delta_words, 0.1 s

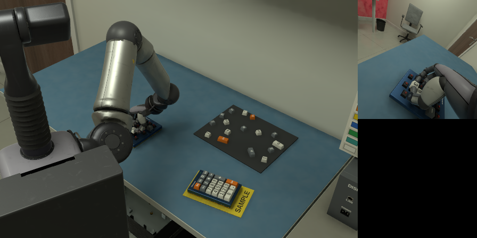R -146 949 1125, -23 94 -25, -74 0 67, 5, tips 15 25 91, 16 50 92, 5 36 57, -8 35 51. Base. Camera 1787, 1 62 78, 100 -1 0

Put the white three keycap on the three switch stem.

R down 10 away 1 cw 1 close 2t500501500i500498499m500500501r500500501 B500500500
